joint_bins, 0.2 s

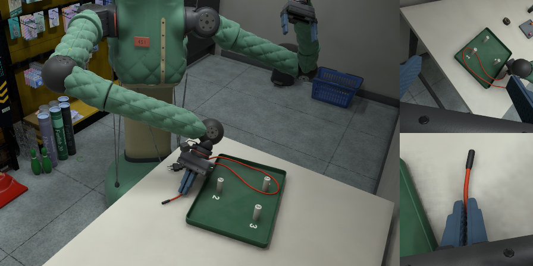R joints 92 11 -106 88 -120 96 125, 855 56 16, 43 -44 -78, -71 -70 0, 5. L joints 22 65 32 136 80 -99 -137, 528 502 419, 80 -14 -58, 1 -97 25, 110. Torso joints 582. Camera 1735 -109 850, -81 19 -56, 18 98 7

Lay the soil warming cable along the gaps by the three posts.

128 129 129 129 128 128 127 0 128 128 128 128 128 128 128 255 128
